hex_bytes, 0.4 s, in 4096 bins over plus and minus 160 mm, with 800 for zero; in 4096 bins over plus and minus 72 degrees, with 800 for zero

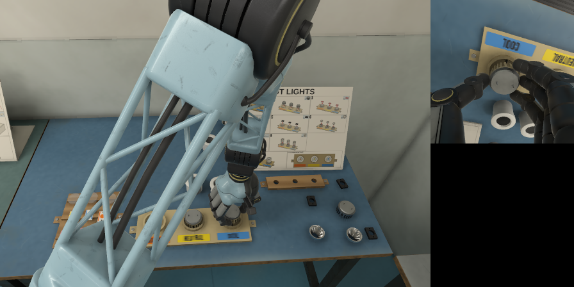R 73 809 493, -3 100 0, -96 -3 -28, 48, tips 0 -33 176, 30 25 177, 0 39 179, -30 26 177. Base. Camera 873, 2 72 69, 100 -2 0

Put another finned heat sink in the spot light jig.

8047EB84D8017F181CC80800800800800800800800800800800800800800800800
